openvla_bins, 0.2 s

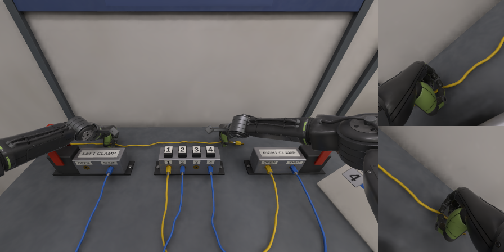R 152 77 755, 0 74 67, -6 -67 74, 0, tips 17 36 106, 19 52 108, 6 44 64, -10 41 57, -21 40 52. L -336 85 745, 0 74 67, -6 67 -74, 0, tips 17 -36 106, 19 -52 108, 6 -44 63, -10 -41 57, -22 -41 51. Base. Head 0 37. Camera 532, 0 -79 -61

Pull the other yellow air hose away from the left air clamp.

128 105 107 142 128 128 1 128 128 128 128 128 128 128 129 127 128 128 128 128 129 127 129 105 106 141 127 127 0 128 127 128 128 128 128 128 128 128 128 128 128 128 127 127 128 128 128 128 128
